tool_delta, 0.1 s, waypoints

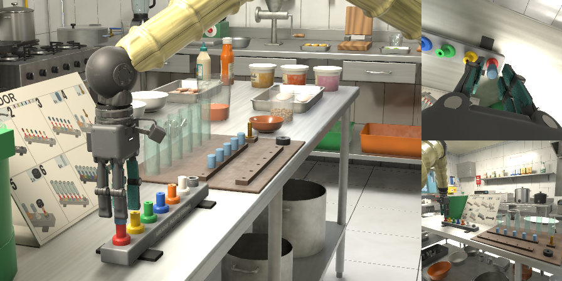R -162 401 1164, 2 100 0, -33 1 -94, 38. Base. Camera 1388, 0 24 97, 100 1 0

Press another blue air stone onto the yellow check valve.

R503478480499500500503 B499500500
